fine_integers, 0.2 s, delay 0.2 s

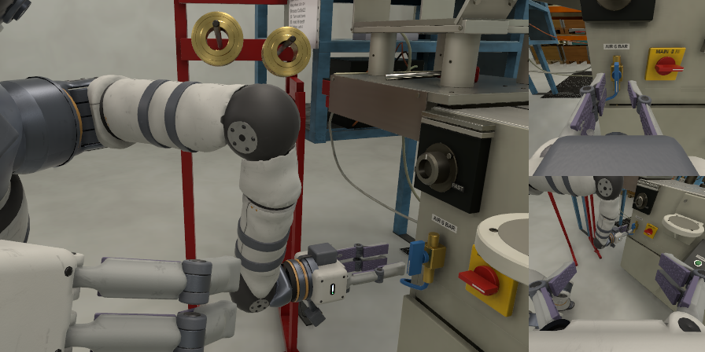R 397 -61 817, 3 92 -39, 99 1 10, 120. L 484 419 618, 70 71 1, 71 -70 0, 36. Camera 580 -267 974, -40 87 -30, 91 42 1
39735,-6078,81696,-14628,-15758,-10736,11996,48383,41946,61752,-17508,-7290,-17612,3613

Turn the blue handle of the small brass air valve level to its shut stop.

39746,-6052,81686,-14628,-15760,-10730,12000,51540,45252,61407,-17526,-7277,-17595,2415
